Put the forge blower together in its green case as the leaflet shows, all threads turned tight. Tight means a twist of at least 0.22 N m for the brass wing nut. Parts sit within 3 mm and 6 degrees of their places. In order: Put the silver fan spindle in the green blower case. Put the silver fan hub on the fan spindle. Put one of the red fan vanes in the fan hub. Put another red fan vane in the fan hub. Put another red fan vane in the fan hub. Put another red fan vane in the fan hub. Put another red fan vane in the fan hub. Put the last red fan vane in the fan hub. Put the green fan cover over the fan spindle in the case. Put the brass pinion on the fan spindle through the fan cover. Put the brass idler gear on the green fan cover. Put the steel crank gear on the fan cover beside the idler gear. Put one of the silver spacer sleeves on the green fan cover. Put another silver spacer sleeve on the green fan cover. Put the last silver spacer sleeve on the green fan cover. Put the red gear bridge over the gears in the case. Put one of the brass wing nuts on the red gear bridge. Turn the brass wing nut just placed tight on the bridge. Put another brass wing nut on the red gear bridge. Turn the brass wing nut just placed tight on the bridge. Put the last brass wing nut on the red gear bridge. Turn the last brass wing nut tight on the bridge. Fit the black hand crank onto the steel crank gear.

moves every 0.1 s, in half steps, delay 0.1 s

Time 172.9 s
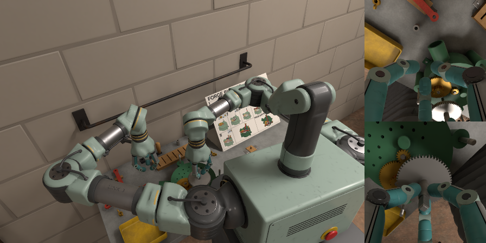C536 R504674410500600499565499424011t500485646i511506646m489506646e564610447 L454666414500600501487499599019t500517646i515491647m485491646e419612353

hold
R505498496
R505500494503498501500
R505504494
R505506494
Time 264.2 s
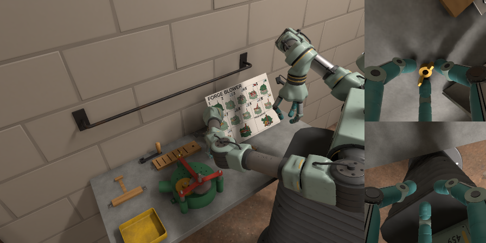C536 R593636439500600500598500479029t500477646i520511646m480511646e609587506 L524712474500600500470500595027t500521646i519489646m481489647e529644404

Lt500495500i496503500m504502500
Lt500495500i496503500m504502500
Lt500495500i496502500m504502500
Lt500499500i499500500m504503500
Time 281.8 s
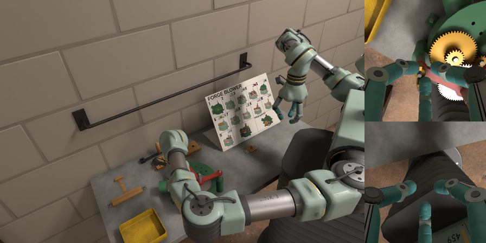C536 R592636439500600500598500479029t500477646i520511646m480511646e610587506 L485682398500600501491499600019t500518646i516491646m486492645e507622330

L510498499500580500500m498498501
L510496499500586500500i501501501m498497501
L510496497500592500500i500501500
L509498495500596500500
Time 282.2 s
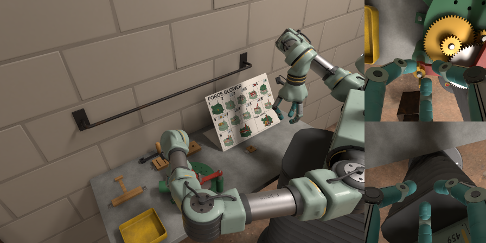C536 R592636439500600500598500479029t500477646i520511646m480511646e610587506 L487682398500600501534499594023t500519646i518489647m483492647e507620330

L509498495500598500500m499497500
L508498493500600500500i499502499m499496500
L508496493500602500500
L506496492500600500500i499503499m499495501
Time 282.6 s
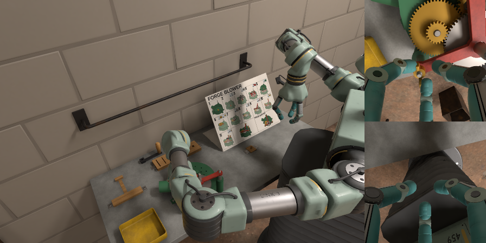C536 R592636439500600500598500479029t500477646i520511646m480511646e610587506 L488682397501600500577499564023t500519646i518489647m483492646e507618329

L506496492500598500500
L503496491500594500500m500494501
L503496491500590500500i498504498m500493501
L502498493500584500500i498505498
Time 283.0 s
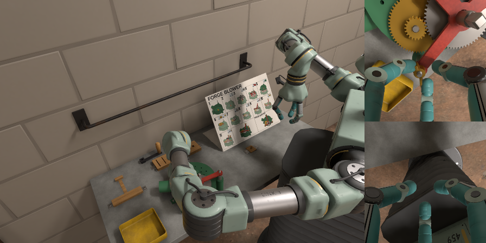C536 R592636439500600500598500479029t500477646i520511646m480511646e610587506 L488682396501600500599499517024t500519646i518487647m482494646e507615329

L502498493500578500500i497507498m501491502
L500496494500568500500
L501496496500558500500i496509498m500489502
L501498497500540500500i496510497
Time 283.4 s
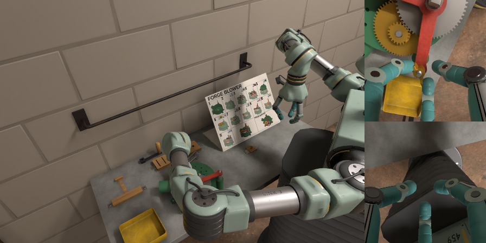C536 R592636439500600500598500479029t500477646i520511646m480511646e610587506 L488682395501600500597499476025t500519646i519485648m482495646e508613328

Li495512496
Li494513496m500487501
Li494514496m500486502
Li494515496m500485502
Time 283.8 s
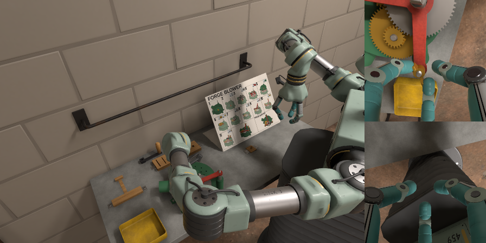C536 R592636439500600500598500479029t500477646i520511646m480511646e610587506 L488682395501600500593499464025t500519646i519485648m482496646e508613328

Li493516495
Lt500505500i497514495m496482501
Lt500513500i506510496m488476500
Lt500513500i508509496m485474500
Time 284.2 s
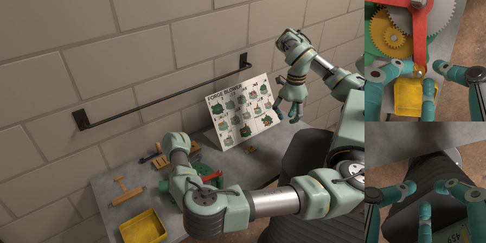C536 R592636439500600500598500479029t500477646i520511646m480511646e610587506 L488682395501600500593499464028t500522647i519485647m481495646e508613328

Li509509497m486474500
Li508507498m495496500
Li505504498m502509500
Li501494502m504513501
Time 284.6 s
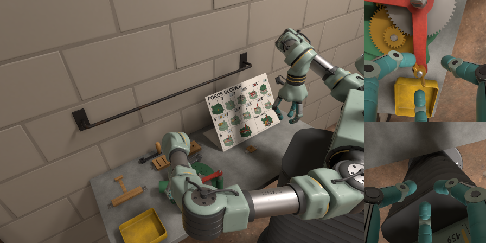C536 R592636439500600500598500479029t500477646i520511646m480511646e610587506 L488682395501600500593499464054t500533647i529494644m467472646e508613328

Li499491503m504509500
L500496500500498500500i498491503
L501496502500488500500i499495501
L503496501500476500500
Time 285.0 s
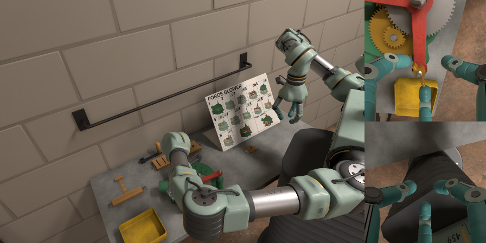C536 R592636439500600500598500479029t500477646i520511646m480511646e610587506 L488682395501600500593499464050t500533647i529485646m471483647e508613328

L503496501500464500500
L502498499500456500500
L500498500500452500500
L500498500500450500500
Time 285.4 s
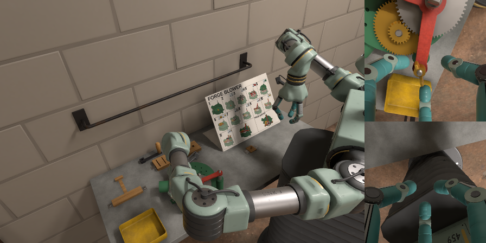C536 R592636439500600500598500479029t500477646i520511646m480511646e610587506 L488682395501600500598499482050t500533647i529484646m471483647e508613328

L501498502500450500500
L501496502501450502500
L501496502501450502500
L500496500500450500500
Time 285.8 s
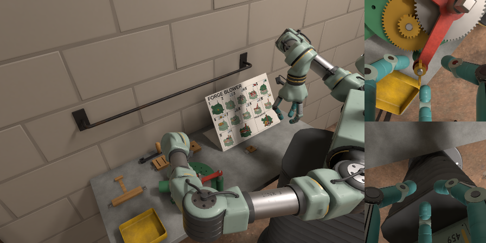C536 R592636439500600500598500479029t500477646i520511646m480511646e610587506 L487682395501600501600499509050t500533647i529484646m471483647e508615328

L500496500500450500500
L500496500500450500500
L503498501500450500500e497516505
L503498501500450500500
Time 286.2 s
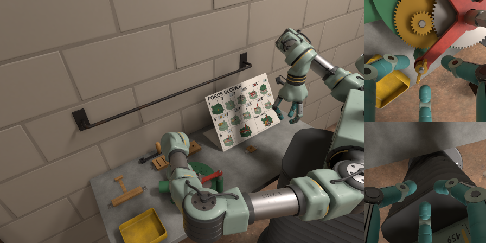C536 R592636439500600500598500479029t500477646i520511646m480511646e610587506 L487682395501600501593499536050t500533647i529484646m471483647e508615327

L503498501500450500500
L500498500498450501500
L500496500498450501500
L500496500500450500500
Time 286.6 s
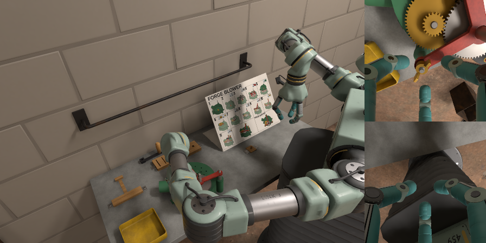C536 R592636439500600500598500479029t500477646i520511646m480511646e610587506 L487682395501600501580499560050t500533647i529484646m471483647e507618327

L501496502500452500500
L503498501500452500500
L501498502500450500500
L501498502501450502500
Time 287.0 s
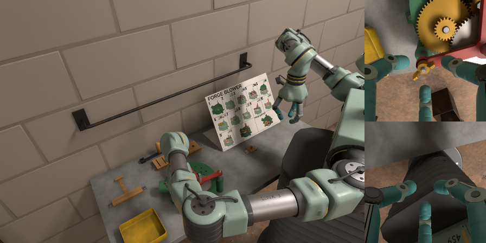C536 R592636439500600500598500479029t500477646i520511646m480511646e610587506 L487682395501600501561499579050t500533647i529484646m471483647e507619328

L501496502501450502500
L501496502500450500500
L502496499500450500500
L502498499500450500500
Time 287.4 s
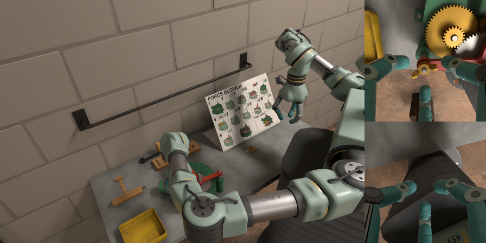C536 R592636439500600500598500479029t500477646i520511646m480511646e610587506 L486682395500600501538499593050t500533647i529484646m471483647e507620328

L500496500500450500500
L501496502500452500500
L501496502500452500500
L503498501500454500500
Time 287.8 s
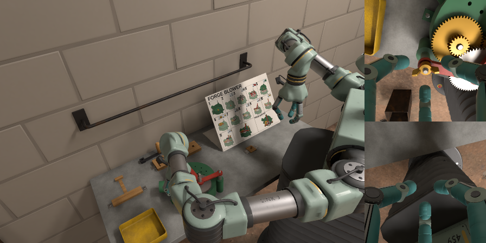C536 R592636439500600500598500479029t500477646i520511646m480511646e610587506 L486682395500600501511499599050t500533647i529484646m471483647e507621328

L503498501500458500500
L502498499498464501500
L500496500498476501500
hold
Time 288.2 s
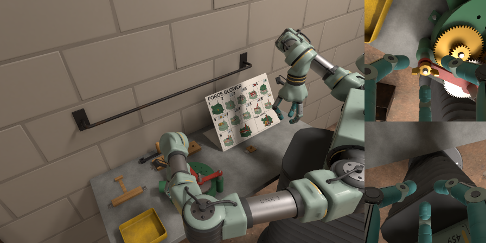C536 R592636439500600500598500479029t500477646i520511646m480511646e610587506 L486682395500600501489499599050t500533647i529484646m471483647e507622328

L503496501
hold
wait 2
L499496496t500496500i497502500m503502500
L494496494t500488500i490506500m510506500
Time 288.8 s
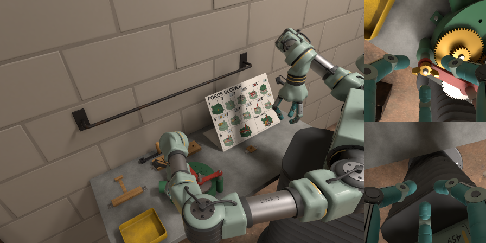C536 R592636439500600500598500479029t500477646i520511646m480511646e610587506 L486682396500600500485500599050t500533647i529484646m471483647e507622328

L491496490500508500500t500488500i490506500m510506500
L491496492500520500500t500498499i497501499m503502499
L492498496501536502500t500491497i488507495m512507495
L496498501501550502500t500498499i497502499m503502499
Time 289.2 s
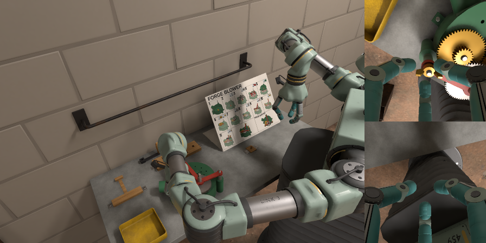C536 R592636439500600500598500479029t500477646i520511646m480511646e610587506 L484682394500600500489500599030t500522646i520488646m480488646e507622328

L499498503500554500500t500490497i489507496m511507496
L501496504500552500500t500486493i483510490m517510490
L502496506500552500500t500501501i501499501m499500501
L500496506501556502500t500499500i499500500m505503498
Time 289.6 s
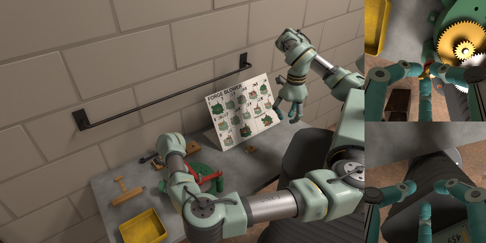C536 R592636439500600500598500479029t500477646i520511646m480511646e610587506 L484682394500600500516500599008t500514643i508496641m488493643e507620328

L500496506501562502500t500507505i513492508m494497504
L500496506500566500500t500505503i508495505m494496504
L502498508500568500500
L502498508500566500500t500503501
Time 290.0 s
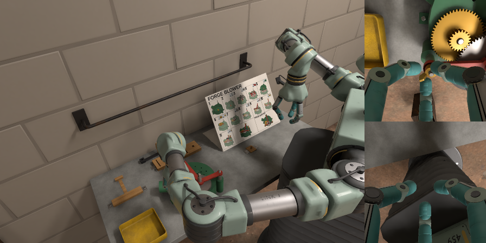C536 R592636439500600500598500479029t500477646i520511646m480511646e610587506 L483682395500600501546500589020t500518646i515491646m483491647e507619329

L506498505500558500500
L505496503500548500500
L506498500500532500500m504498499
Lt500503501m507498498
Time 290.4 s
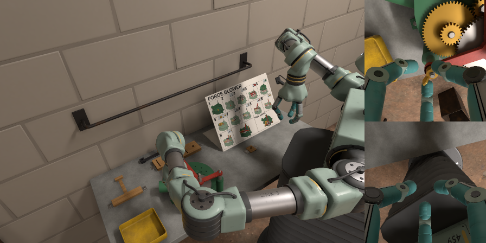C536 R592636439500600500598500479029t500477646i520511646m480511646e610587506 L483682397500600501572500569026t500518646i517490647m476491649e507617330

L510498497t500504501m509499498
Lm511499497
Lm512499497
Lt500505501m514499496
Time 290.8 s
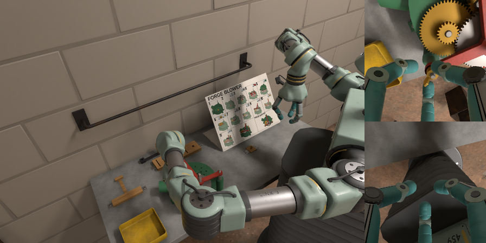C536 R592636439500600500598500479029t500477646i520511646m480511646e610587506 L483682397500600501577500564027t500518646i517490647m475491649e507617330

L510498497499504498500m515499496
L510498497499516498500t500505501m516499495
L510498499499528498500m517499495
L510496499500538500500t500506502m517498494
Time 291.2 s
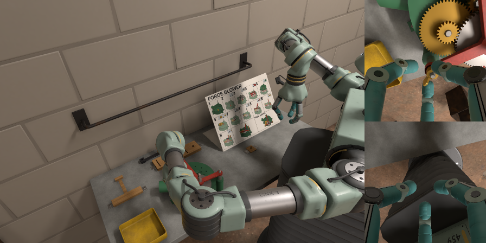C536 R592636439500600500598500479029t500477646i520511646m480511646e609587506 L483682397500600501578499563026t500518646i517490647m476491648e507617330

L510496499500540500500m518498494
L510496499500532500500m519498494
Lm520498493
Lt500506502m521498493
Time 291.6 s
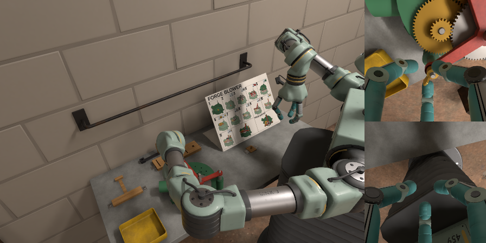C536 R592636439500600500598500479029t500477646i520511646m480511646e610587506 L483682397500600501588500548026t500519646i517490647m477491648e507616330

Lm522498492
Lm523498492
Lm524498491
R505498503t500497500i502502500m498502500 Lt500512502i504498499m521495491
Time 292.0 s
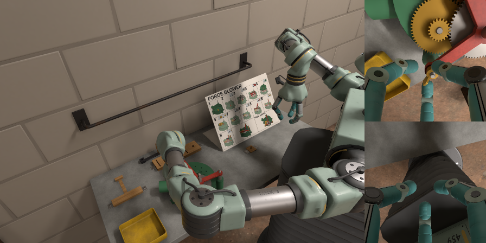C536 R592636439500600500598500479029t500477646i520511646m480511646e610587506 L483682397500600501589499545026t500519646i517490647m477491648e507616330

R509498514500504500500 Lt500515502i506497499m520494491
R516498531500510500500 Lt500516502i505497500m519493491
R527504561501520502500 L508494498t500517503
R538512587501530502500 L508490500t500517504m518492493
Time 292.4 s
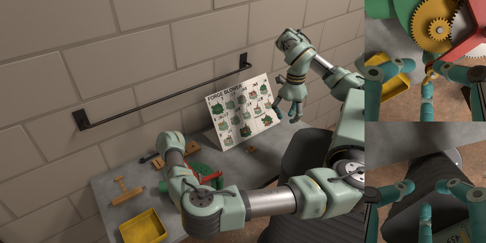C536 R593636441500600500597500477034t500475646i521513646m478513646e611587507 L483682397500600501589499545030t500521645i521488646m478491646e507616330

R547522609503536501500 L510474499t500518504m518491493
R553528622503542501500 L510456499t500518504m518490493
R555534629503544501500 L510432499t500518504
R556536631503544503500 L508422498t500506501m502500500
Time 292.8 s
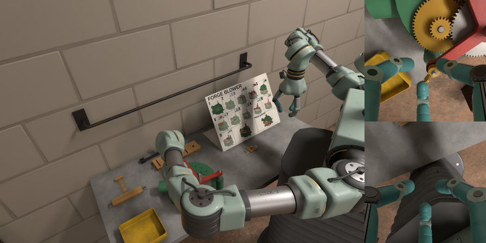C536 R598639456499600501592501460035t500474646i522513646m478513646e629592518 L483680397500600501589499545036t500531647i522487647m489482642e507615330

R555538634503544501500 L502424499t500491499m487505506
R550538633503544501500 L500434500t500488498m484505507
R550538633503544501500 L500456500t500490498
R552538632503544501500 Lm494502502
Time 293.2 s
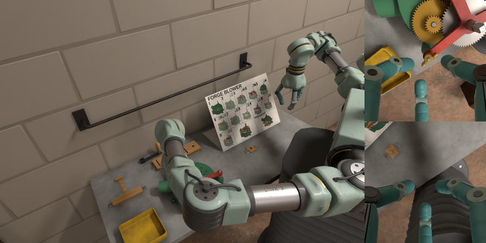C536 R607645477498600501580502439035t500474646i522513646m478513646e655601525 L484669397500600501590499544036t500531648i522487647m484485645e508609330

R554540632503544503500
R552540632503546503500
R552540632503546503500 Lm499500500
R550540633503546503500
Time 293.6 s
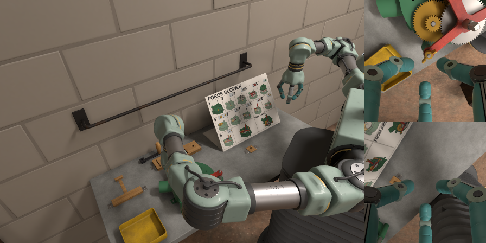C536 R615652498498600502563503422035t500474646i522513646m478513646e678609524 L484666397500600501590499544036t500526646i522487647m478487647e508607330

R550540633505544503500
R550540631505544503500
R550542631505544503500
R548542632504546505500
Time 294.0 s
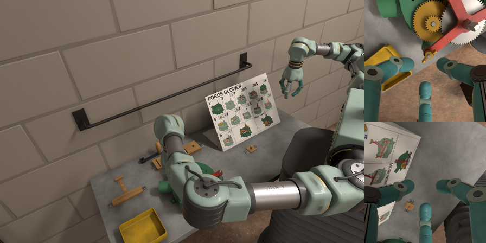C536 R623658519497600504542505409035t500474646i522513646m478513646e693616521 L484666397500600501590499544036t500526646i522487647m477487647e508607330

R548544632504546505500
R546546632504546505500
R535550632506546505500
R524558629506548505500
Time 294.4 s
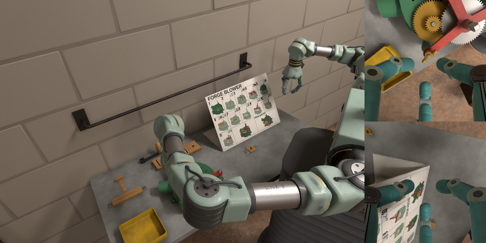C536 R630666540496600505518506402035t500474646i522513646m478513646e700619518 L484666397500600501590499544036t500526646i522487647m477487647e508607330

R502566625506550506500
R480574617504550507500e443502524
R458580607504548507500e422502533 Le498504507
R440584596504546507500
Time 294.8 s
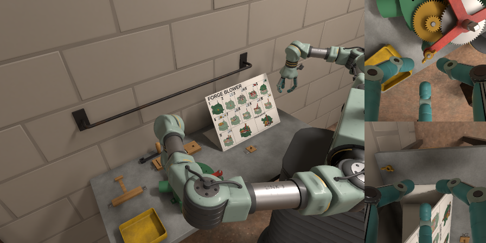C536 R632676560495600508491508401035t500474646i522513646m478513646e696620519 L484666397500600501590499544036t500526646i522487647m477487647e508607330

R426588586504544507500
R420586578502542508500
R424582566502538508500 L501498497
R435576552502532508500
